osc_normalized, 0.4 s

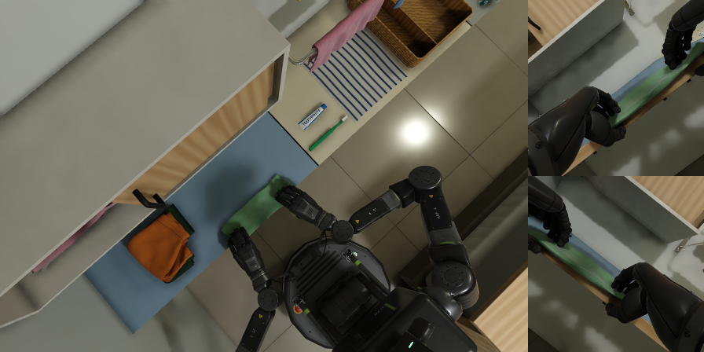R 505 -65 1, 63 16 -76, 74 18 65, 31, tips 15 25 124, 21 71 126, 4 71 125, -13 70 121, -28 72 110. L 509 112 0, 64 -14 -76, -74 17 -66, 29, tips 15 -26 124, 21 -70 125, 4 -71 125, -12 -68 122, -27 -70 109. Base. Camera 507 26 1179, 9 -8 -99, -67 -74 0

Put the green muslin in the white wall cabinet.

[0.025, 0.004, 0.023, -0.036, 0.122, 0.000, 0.57, 0.001, 0.019, -0.006, 0.000, -0.019, 0.002, 0.000, -0.018, -0.006, 0.000, -0.033, 0.000, -0.001, -0.040, 0.000, 0.014, -0.004, 0.025, 0.027, 0.131, 0.001, 1.00, 0.011, -0.135, -0.053, -0.006, 0.081, -0.024, 0.006, 0.044, -0.011, 0.000, 0.008, 0.000, 0.000, 0.011, 0.000, 0.000, 0.000, 0.000]
